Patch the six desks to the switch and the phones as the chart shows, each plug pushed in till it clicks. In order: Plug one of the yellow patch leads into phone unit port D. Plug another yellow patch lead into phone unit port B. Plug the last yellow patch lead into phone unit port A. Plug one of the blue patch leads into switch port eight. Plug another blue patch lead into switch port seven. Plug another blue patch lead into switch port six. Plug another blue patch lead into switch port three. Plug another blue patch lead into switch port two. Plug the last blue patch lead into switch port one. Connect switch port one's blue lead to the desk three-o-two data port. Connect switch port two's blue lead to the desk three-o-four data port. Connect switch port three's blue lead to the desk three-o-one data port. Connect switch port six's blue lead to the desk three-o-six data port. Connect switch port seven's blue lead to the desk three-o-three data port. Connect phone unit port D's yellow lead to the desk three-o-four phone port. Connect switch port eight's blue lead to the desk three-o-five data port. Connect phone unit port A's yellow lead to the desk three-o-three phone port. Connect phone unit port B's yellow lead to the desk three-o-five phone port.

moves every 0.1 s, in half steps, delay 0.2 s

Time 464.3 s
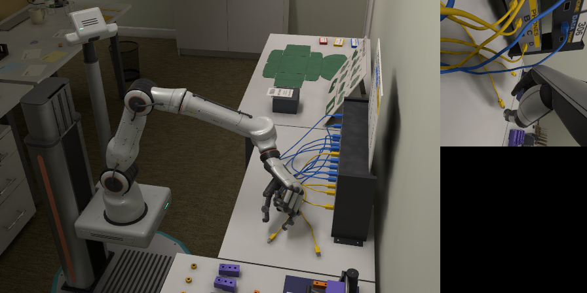C533 R538771552463574443586504449026t521533676i522600678m509562605r486557594l470555584e432693619

R499502502491506504500
R497500501
hold
hold
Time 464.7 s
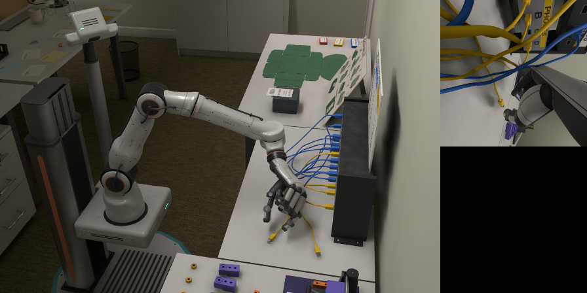C533 R538772552455564438581499441026t521533676i522600678m509562605r486557594l470555584e440696620

hold
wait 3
R495506492500502500500t500506500i499494500
R493512489i500489500
R492514486i500494500
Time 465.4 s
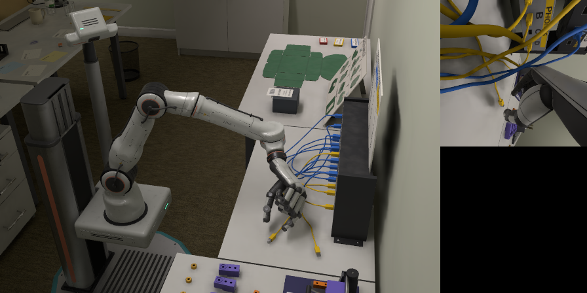C533 R538772552455564438581500441026t521533676i522600678m509562605r486557594l470555584e440697620

R493514489500502500500t500504500i500494499
R495516490t500503500
R495516492t500504500
R496516495t500501500
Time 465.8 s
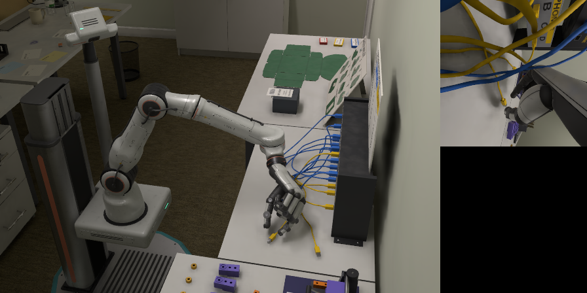C533 R537776550454564439580500440015t522540677i522591678m509562605r486557594l470555584e441697619

R497518498t500506499i501493499m500500498r500500498l500500499
R497518498t500501500i500499500m500500501r499500500l501500500
R497518498t500507498i501494498m499500498r500500498l500500499
R498510499t500499501i500503501m499500501r500500501l500500501
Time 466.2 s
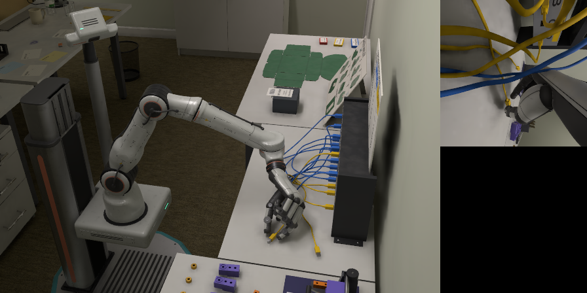C533 R536780549453564439580500440008t522544676i522586677m509562604r486557593l470555584e442698619

Ri500503501l500500501
Rt501500500i499500500m500500501r500500501l501500500
R497504501503500499500t501508498i500494499m501500496r500500496l501501497
hold
Rt501504499i501497499m500500495r500500496l501501496
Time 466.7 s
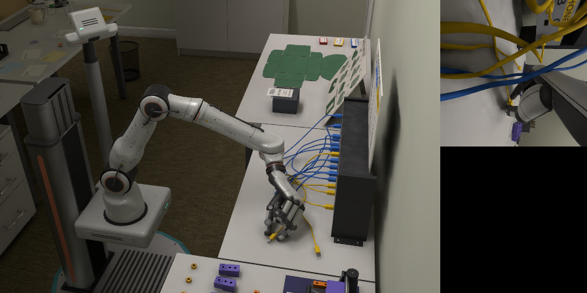C533 R536782548454564438580500440007t521545676i522586677m508562605r486557593l470555584e443698619

Rt500498501i500500499m500500495r500500496l500501497
Rt499493502i499504501r500500496l500500497
R497502501m500500499r499501499l500500499
R497500501t501498501i500500501m500500503r500501502l500499502
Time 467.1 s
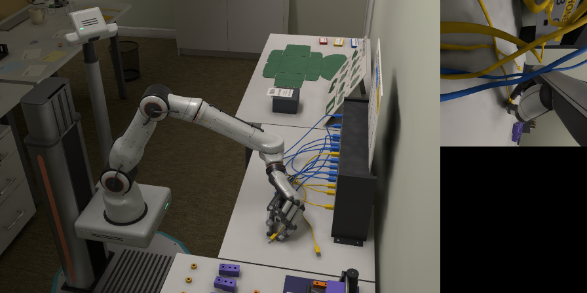C533 R537782548454564439580499440001t521551675i522585677m509562598r486557588l470557579e443698619

Rt501507498i501494499m500500503
Rt502516496i502487496m500500499r500501499l500500499
Rt502519494i503482494m500500496r499501496l501501497
Rm500500496
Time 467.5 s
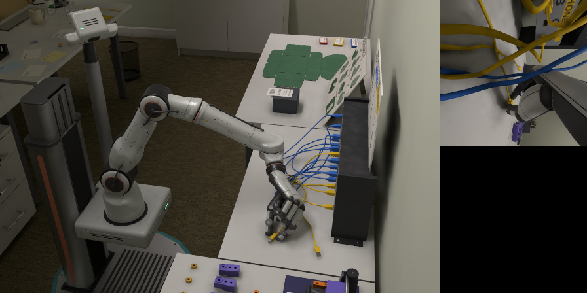C533 R537781548454564439580500440001t521550676i522583677m509562600r486558589l469556580e442698619

Ri502484495m500500496r500501496l501501497
Ri503484495m500500496r500501496l500501497
Rm500500496r500501496l500501497
Rt502515495i503484494m500501496r500501497l500501497
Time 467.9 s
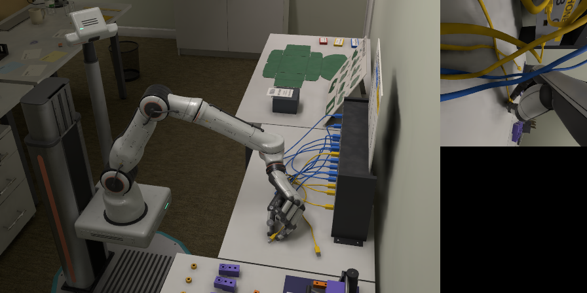C533 R537781548454564439580500440000t522554675i523581677m509562595r486559584l470558576e443698619

R496500500
R496490500m500501498r499502498
R493476503501500503500
R486462510498494506500t501512496i502487495m500501499l500501499
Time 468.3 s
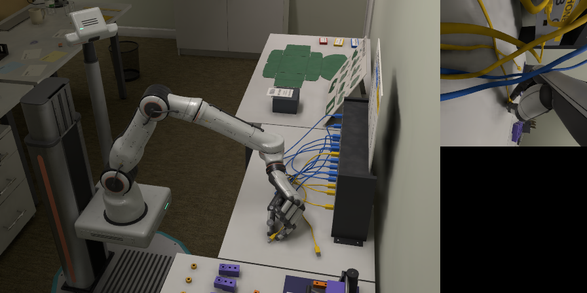C533 R537781548454564439580500440000t522553675i523581677m510563590r486560580l469559573e442698619

R476462523494488513500t501506499i501492498m500501499
R463468536493482519500t500504499i500494498
R453480544491478525500t501506499
R449484543492478528500t501507498
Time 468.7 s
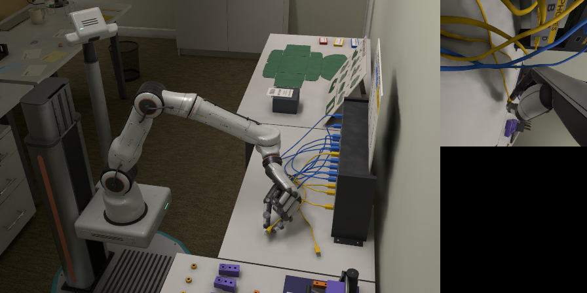C533 R533774552454559434583504445000t522552676i523581677m510564589r485561579l468560572e438696620

R448486545492478528500t501509497i501491497
R449484546492478528500t501511497i502489497
R449484546491478530500t501512496i502487496
R457484546492478528500t502514496i503485495
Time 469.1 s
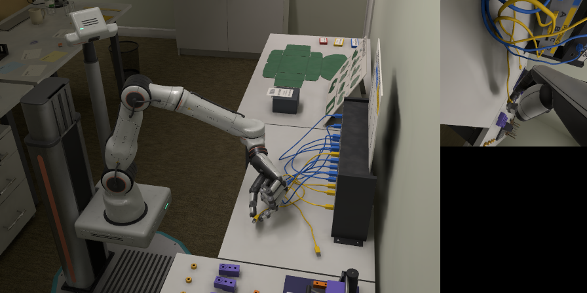C533 R522770561456545422590518460000t522553676i523581677m510564589r485561579l468560572e427691624

R463482547492478528500t502516495i503483494
R472480548492478528500
R481480549492478528500t501517494i502482493
R489478550492478528500
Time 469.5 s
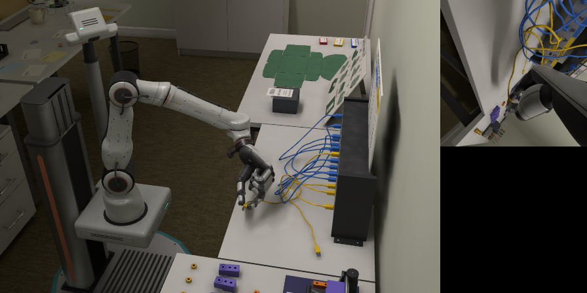C533 R514766571463530412590534474000t522553676i523581678m510564589r485561579l468560572e416688626

R498476551492478528500
R505474553492478528500
R509472553492478528500
R512472552492478528500
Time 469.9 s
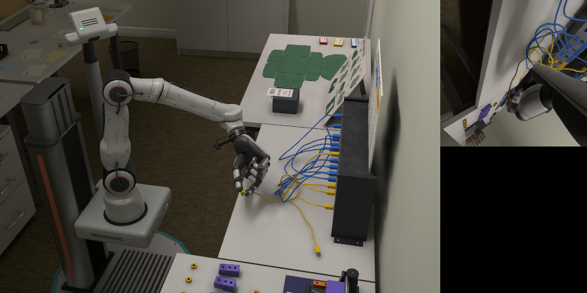C533 R513760582475517405585551487000t522553676i523581677m510564589r485561579l468560572e411687627

R513472551490478527500
R513470551490476527500t502514496i503485495
R511472550493478526500t502512497i502487496
R510470551493478526500t502514496i503485495
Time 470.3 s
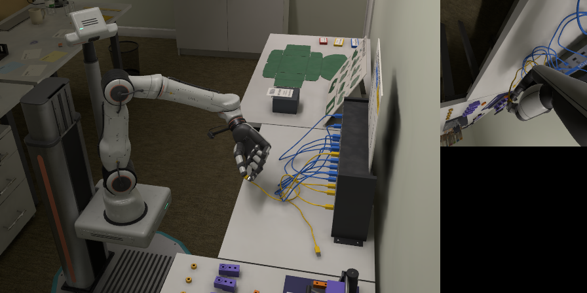C533 R517754593491506401574567497000t522553676i523581677m510564589r485561579l468560572e410687628

R512470552490476527500t502516495i503483494
R511472550490476527500t502517494i503481493
R511470550490476527500t502518494
R512470548490478527500
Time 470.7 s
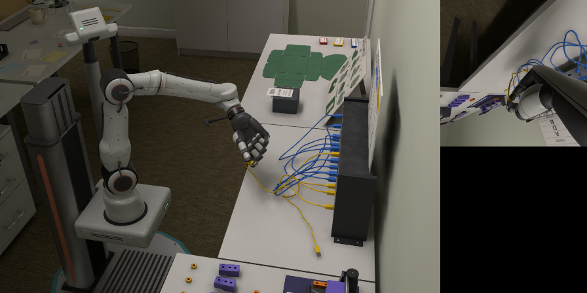C533 R521747605509499400558581504000t522554676i524581678m510564589r485561579l468560572e409687629

R516470546492478528500
R526474540493478526500
R539476536491476525500
R558480528490476527500
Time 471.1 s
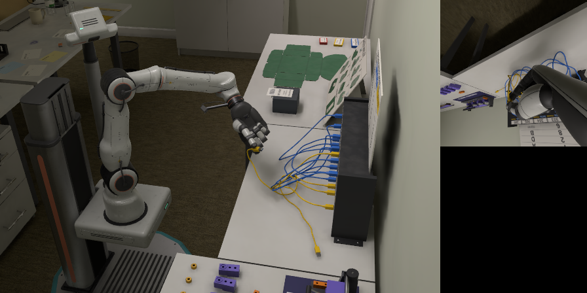C533 R525741615527496404539592507000t522554676i523581678m510564589r485561579l468560572e410687630

R574486518490476527500
R590492507491478525500
R598496498492480521500
R604498493493480519500
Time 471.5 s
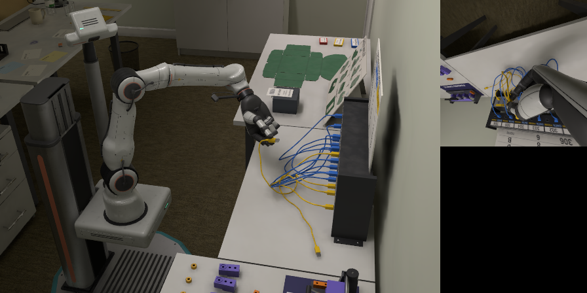C533 R540737622544497410518598505000t522554676i523581678m510564589r485561579l468560572e417689634

R601500491494482517500
R577500490494486513500
R555498492496488510500
R527496496
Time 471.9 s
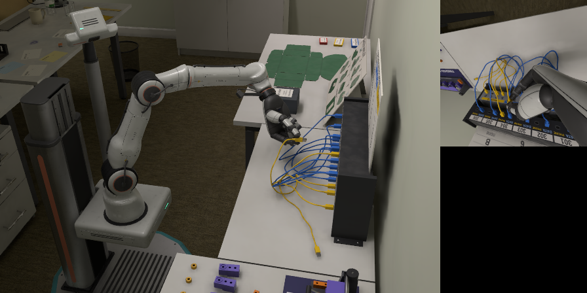C533 R563738621555500416503600502000t522554676i523581678m510564589r485561579l468560572e433694639

R507498497
Rt502514495i503483494
R497496498498498499500t501508498i501489497
Rt501506498i501491497
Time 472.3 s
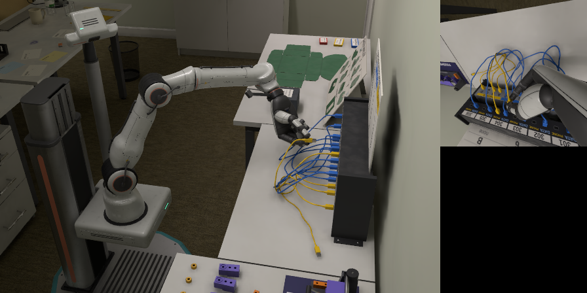C533 R568738621558501419500600501000t522554676i523581678m510564589r485561579l468560572e439697640

R498498499
hold
R507498497503500499500t501508498i501492498
R520498494504500498500
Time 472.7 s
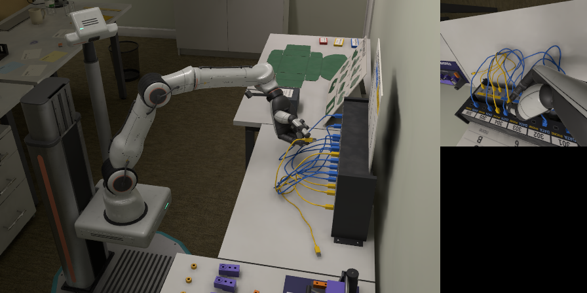C533 R568738621559500419500600500000t522552676i523581678m510564589r485561579l468560572e438697639

R542498489507500497500
R565498487507498497500
R566496485507498497500
R552498488507498497500t501509497i502489496
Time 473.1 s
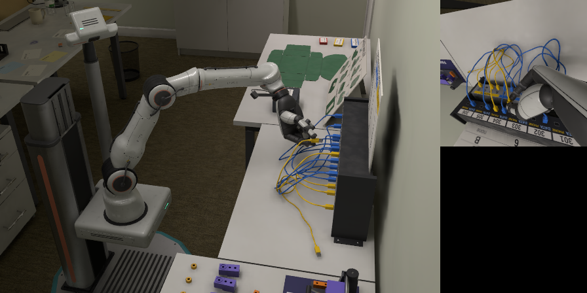C533 R575738619559502419501600504000t522553676i522581678m510564589r485561579l468560572e442699640

R529496492505498496500t501511496i502487495
R509496496t501514496i503485495
Rt501516495i503483494
Rt501518494i503481493
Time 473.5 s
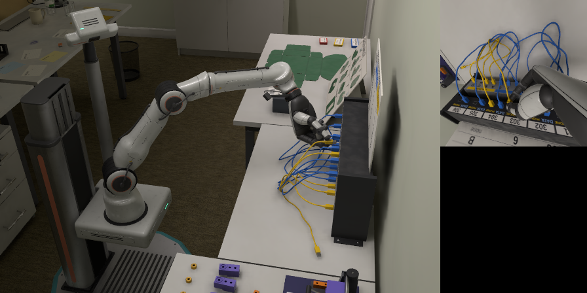C533 R585738617559505419503600508000t522553676i523581678m510564589r485561579l468560572e451705640

Rt502519494i503480493
R503498499
R509498496
R514498497
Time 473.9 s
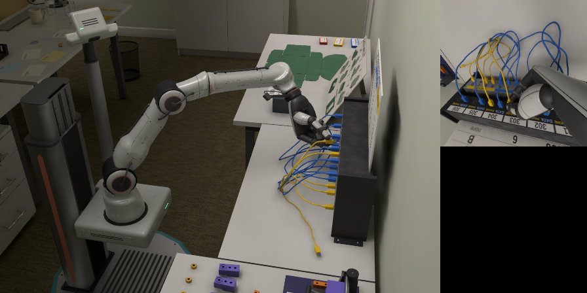C533 R585738617560504420503600507000t521554676i523581678m510564589r485561579l468560572e451705640

R514498497
R511498498
R509498496
R509498496
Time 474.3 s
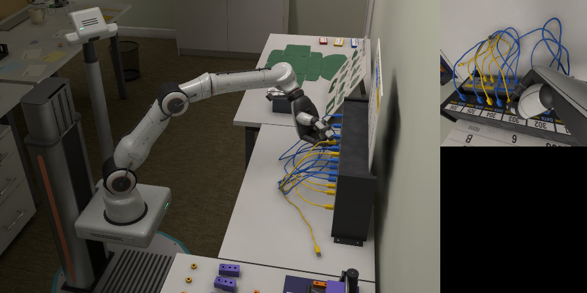C533 R588738617560504420503600508000t522554676i523581678m510564589r485561579l469560572e453707640

hold
hold
R502498497
R497498498
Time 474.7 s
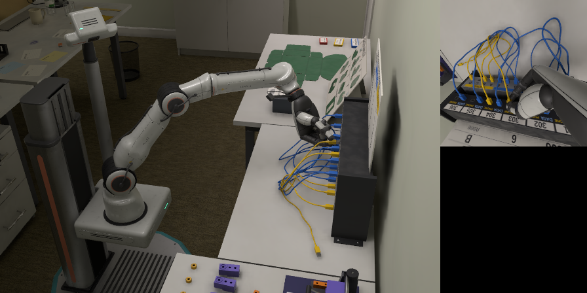C533 R588738617561505421503600508000t523554676i523581678m510564589r485561579l469560572e454707640

R498500499
R500502500
R503502499
R506500499
